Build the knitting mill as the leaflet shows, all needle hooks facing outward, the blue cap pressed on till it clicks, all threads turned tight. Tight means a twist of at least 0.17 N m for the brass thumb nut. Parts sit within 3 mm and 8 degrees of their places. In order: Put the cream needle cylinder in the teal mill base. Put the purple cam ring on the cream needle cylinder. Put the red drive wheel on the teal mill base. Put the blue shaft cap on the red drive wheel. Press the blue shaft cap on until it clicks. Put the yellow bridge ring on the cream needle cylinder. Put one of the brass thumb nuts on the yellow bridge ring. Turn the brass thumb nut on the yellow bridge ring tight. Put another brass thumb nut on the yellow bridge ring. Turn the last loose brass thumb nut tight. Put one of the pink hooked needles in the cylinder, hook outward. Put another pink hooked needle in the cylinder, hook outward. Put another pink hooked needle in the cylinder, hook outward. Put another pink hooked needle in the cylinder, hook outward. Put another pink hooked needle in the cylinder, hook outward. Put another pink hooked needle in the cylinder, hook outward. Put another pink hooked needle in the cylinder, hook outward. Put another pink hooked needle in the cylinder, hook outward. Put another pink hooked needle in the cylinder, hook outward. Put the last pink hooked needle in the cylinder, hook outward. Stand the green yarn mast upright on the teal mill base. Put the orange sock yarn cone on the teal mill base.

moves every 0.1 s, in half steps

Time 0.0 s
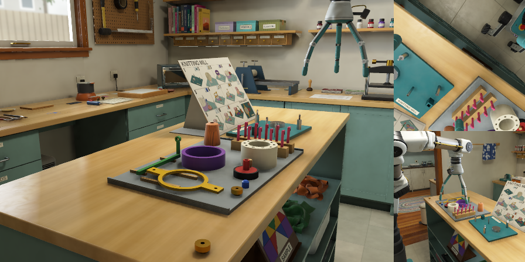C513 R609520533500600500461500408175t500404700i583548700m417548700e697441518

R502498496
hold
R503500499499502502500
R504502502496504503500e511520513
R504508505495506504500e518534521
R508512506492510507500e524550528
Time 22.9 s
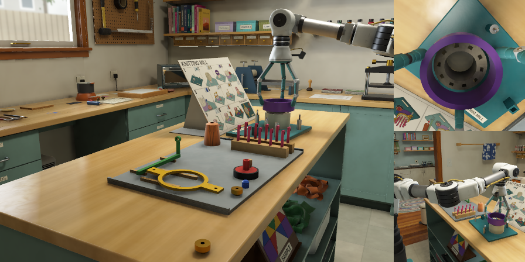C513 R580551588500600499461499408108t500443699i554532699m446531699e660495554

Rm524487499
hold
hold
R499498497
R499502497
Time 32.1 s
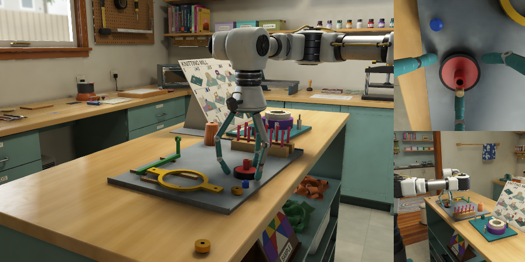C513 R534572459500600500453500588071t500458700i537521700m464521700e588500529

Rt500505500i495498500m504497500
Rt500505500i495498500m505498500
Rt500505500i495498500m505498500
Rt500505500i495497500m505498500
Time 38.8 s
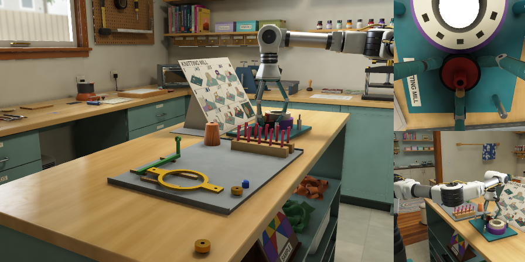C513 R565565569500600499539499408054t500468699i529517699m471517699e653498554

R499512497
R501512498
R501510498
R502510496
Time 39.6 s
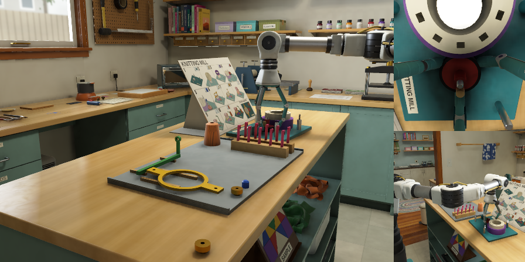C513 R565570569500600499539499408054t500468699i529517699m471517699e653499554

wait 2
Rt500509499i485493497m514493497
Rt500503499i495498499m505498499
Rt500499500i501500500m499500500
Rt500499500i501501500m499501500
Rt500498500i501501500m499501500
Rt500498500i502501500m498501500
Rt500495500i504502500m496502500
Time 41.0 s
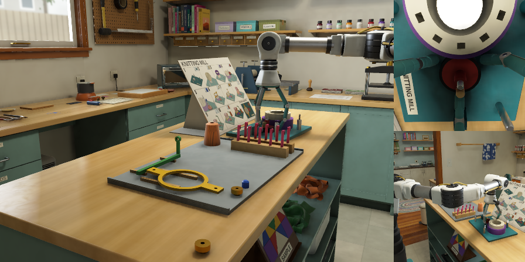C513 R565570569500600499539499408067t500460699i535520699m465520699e653500554

R501458494t500502501i498498500m502498500
R498426486502502501500t500508501i493496500m507496500
R492402471502504501500t500511500i490494500m510494500
R484400435500508500500t500512500i490494500m510494500e483470498
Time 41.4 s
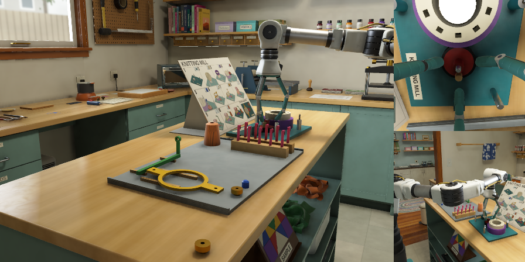C513 R565559567499600499538500407049t500469699i527516699m473516699e653497554

R475416401501510498500t500511500i490494500m510494500
R468444371501512498500t500504499i495497499m505497499
R465468355501514498500t500501500i499500500m501500500
R463484350500516500500t500501500i499500500m501500500
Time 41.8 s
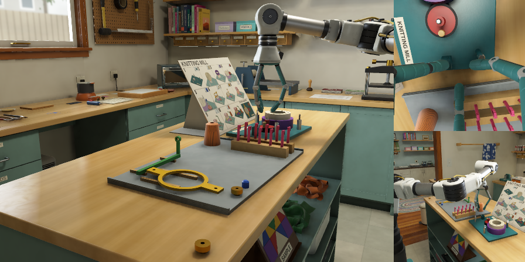C513 R559550547500600500531500405035t500476699i521512699m479512699e648493554

R462494347498518499500t500507499i493496499m507496499e445492494
R462498347498518499500t500501500i499499500m501499500e439488491
R462498347498518499500t500502499i497498499m503498499
R462496347500520500500t500498501i502501501m498501501
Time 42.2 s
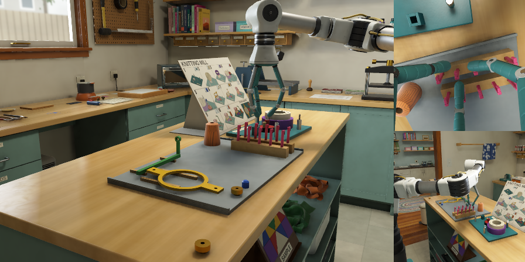C513 R553550523500600500521500402027t500479699i517510699m483510699e637491552

R463498346500520500500
R462498347499520502500
R462498347499520502500e406482464
R464498348499520502500
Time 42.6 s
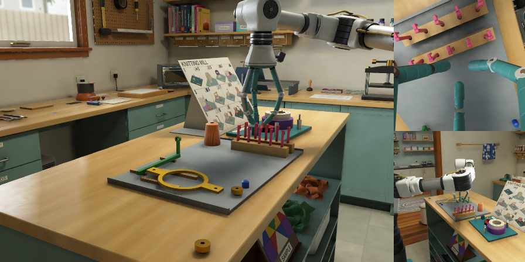C513 R546550498500600500510500401030t500478700i518511700m481511700e621489548

R464498348500520500500
R464498348498520499500
R462498347498518499500
R462498347497518501500
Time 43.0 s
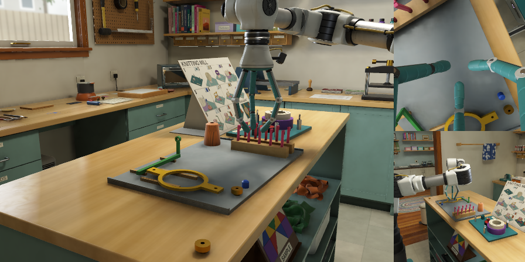C513 R540550477500600500500500400030t500478700i518511700m481511700e603486538

R464502348499516502500e401484421
R465514351499516502500
R466530358500514500500
R471558379500512500500
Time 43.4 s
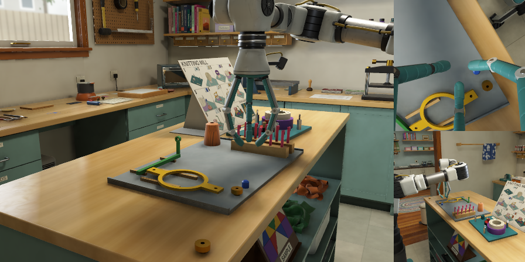C513 R533553450500600500490500400030t500478700i518511700m481511700e586483524

R478580408499510502500
R488580444499508502500
R496564473
R500536491
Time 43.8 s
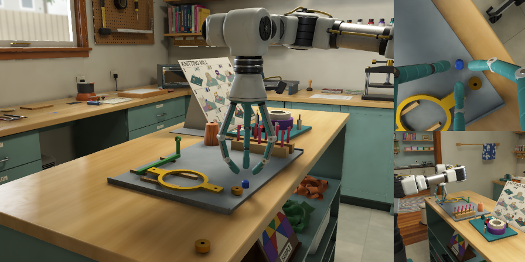C513 R531565441500600500486500401030t500478700i518511700m481511700e578489516

hold
hold
hold
hold
R502510496
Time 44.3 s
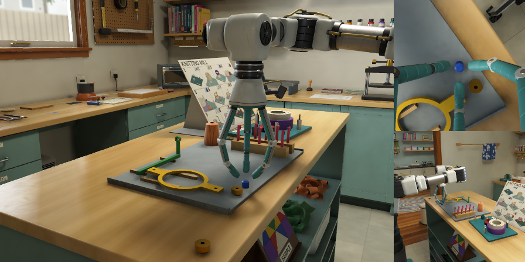C513 R531567441500600500486500401030t500478700i518511700m481511700e578490516

R502522496
R502532496
R501532498
R501524498
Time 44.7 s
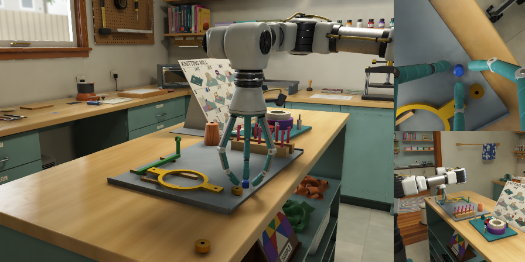C513 R531571441500600500486500401030t500478700i518511700m481511700e577492516

hold
hold
Rt500503500i498498500m502499500
Rt500505500i496497500m504498500
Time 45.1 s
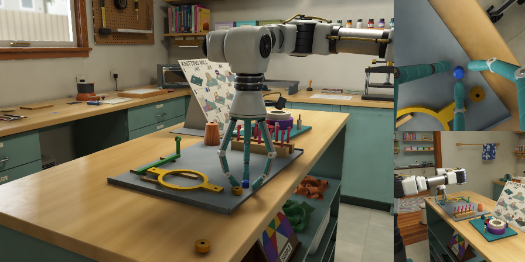C513 R531573441500600500486500401027t500480700i518510700m482510700e577493516

Rt500505500i496497500m504498500
Rt500505500i495498500m504497500
Rt500505500i495498500m504497500
Rt500505500i495498500m504497500
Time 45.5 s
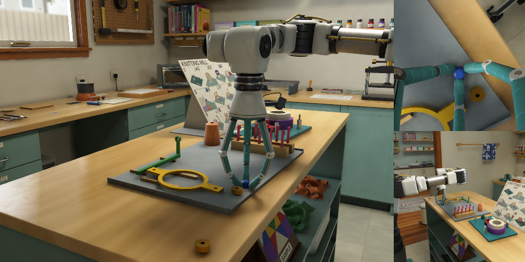C513 R531573441500600500486500401016t500486700i512507700m487507700e577493516

Rt500505500i496497500m504498500
Rt500502499i498498499m503499499
Rt500506498i493495497m508496497
Rt500509496i487492494m513493494
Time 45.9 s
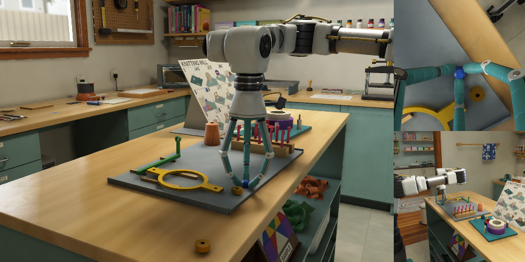C513 R531573441500600500486500401012t500488700i511506700m488507700e577493516

hold
Ri487493495
Rm511493496
Rm510493496
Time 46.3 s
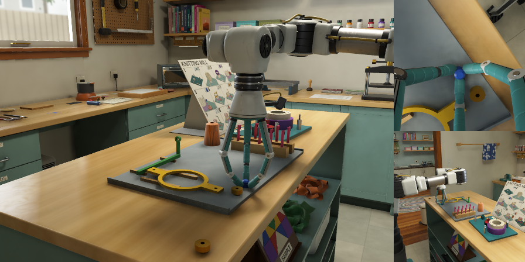C513 R531573441500600500486500401011t500489699i510506699m490506699e577493516

Ri488493495
hold
hold
R501478498
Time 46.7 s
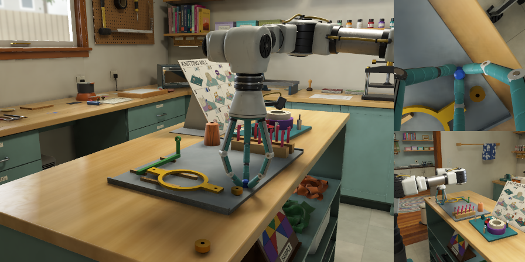C513 R531573441500600500486500401011t500489699i510506699m489506699e577493516

R502456501
R506420514
R513396536
R519396571498498499500
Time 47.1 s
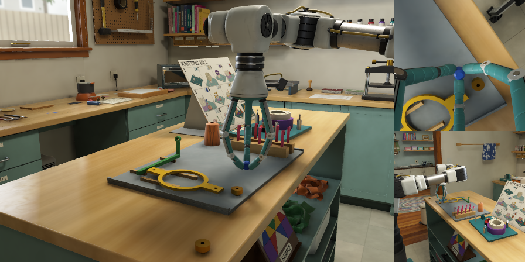C513 R532560444500600500486500401011t500489699i510506699m489506699e579488518

R529412605
R536444629
R540470645499498497500
R542486648499496497500e611510589
